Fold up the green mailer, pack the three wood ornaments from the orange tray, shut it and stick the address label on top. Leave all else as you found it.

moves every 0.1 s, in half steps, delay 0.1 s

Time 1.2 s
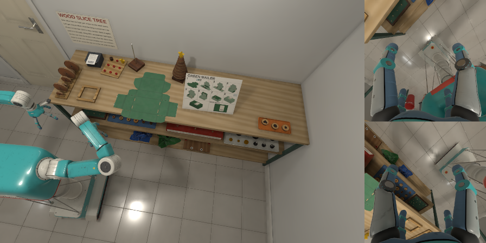C563 R380789356500600499401500513126t500427623i572500623m500572623r428500623e419755299 L301781387499600500599501487126t500573623i573500623m500427623r427500623e230738392

R499498497 B466492393
R500500500500502500500 L502498501 B466491393
L501498498500502500500 B467490393
B470487400
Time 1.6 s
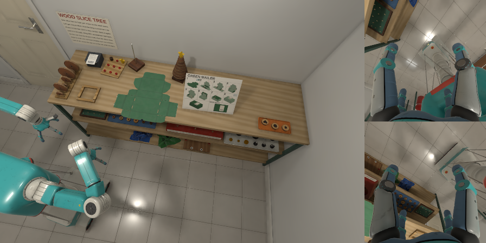C563 R384789317500600500407500536126t500427623i572500623m500572623r428500623e409756253 L314781364500600500593501465126t500573623i573500623m500427623r427500623e246738387

B472486404
B476485409
L499498502 B479484417
R501498503 B484482426
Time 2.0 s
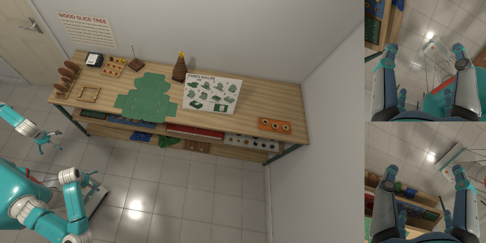C563 R380789286500600500415500552126t500427623i572500623m500572623r428500623e394756219 L321781346500600500585501448126t500573623i573500623m500427623r427500623e258738380

R501498503 B489481436
B493481445
R499498502500498500500 L499498502500498500500 B497480460
B502479474
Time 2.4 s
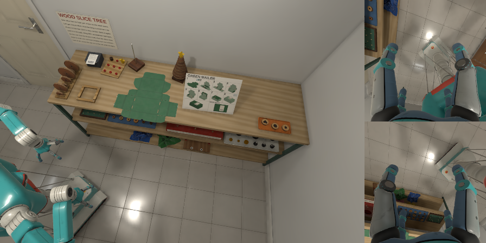C563 R377789270500600500421500561126t500427623i572500623m500572623r428500623e384755201 L325781336500600501579501439126t500573623i573500623m500427623r427500623e266738376

R503498504 B506478484
B509478489
B512477490
B516476487
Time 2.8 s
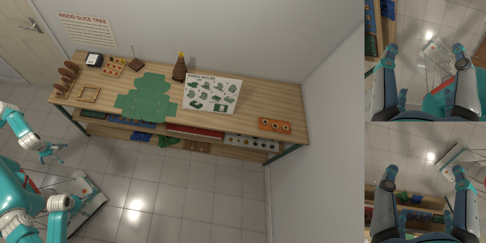C563 R378789262500600500426500568126t500427623i572500623m500572623r428500623e378755193 L331781332500600501574501432126t500573623i573500623m500427623r427500623e276738378

B519476483
B521475475
B524474468
B527473463
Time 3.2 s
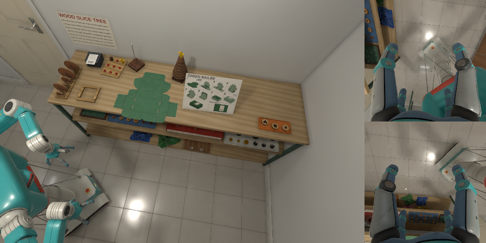C563 R380789254500600500436500577126t500427623i572500623m500572623r428500623e371755185 L343781329500600501564500424126t500573623i573500623m500427623r427500623e294738382

B530472456
B532471450
R499498497 B534469447
B535468445
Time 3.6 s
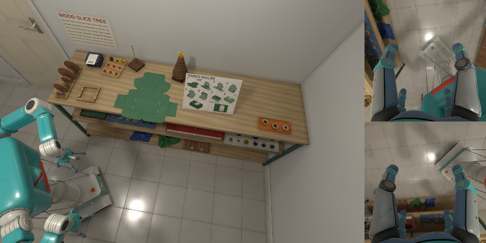C563 R382789241500600500452500588126t500427623i572500623m500572623r428500623e359755176 L360781322500600501548500412126t500573623i573500623m500427623r427500623e323738383

B536466440
B536464439
L498498499 B536462439
L501498498 B536460439
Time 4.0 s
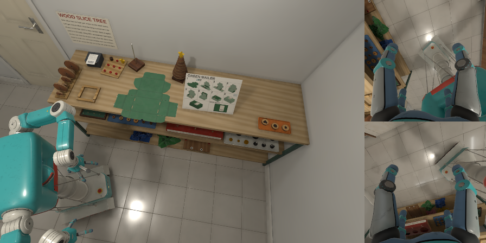C563 R381789225500600500474500597126t500427623i572500623m500572623r428500623e343755167 L379781310500600501526500403126t500573623i573500623m500427623r427500623e358738378

B535459438
B535457440
B534455444
B532453447
